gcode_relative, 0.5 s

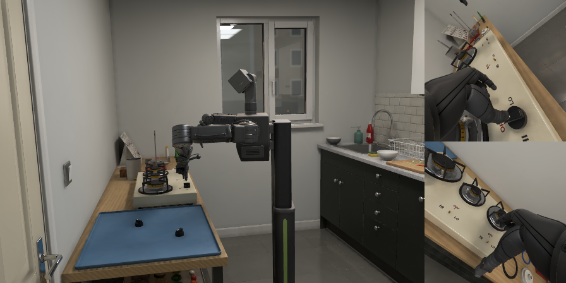R 423 -399 256, -1 0 -100, 97 25 -1, 81, tips 13 -11 103, 18 89 104, 3 90 105, -10 91 102, -23 86 87. L 436 -81 124, -2 2 -100, -40 91 2, 32, tips 12 -9 104, 13 -70 106, 5 -36 62, -9 -34 55, -18 -33 49. Base. Camera 61 1915 609, 10 -99 -14, -99 -10 -3

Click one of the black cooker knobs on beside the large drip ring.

T1 G91 G1 X-0.2 Y0.5 Z0.3
T2 G91 G1 X0.3 Y0.3 Z0.3 A0.0 B0.0 C0.0 S31.4
T2 M100 (ring) 0.0 1.0 1.0
T2 M100 (little) 0.9 0.3 1.1
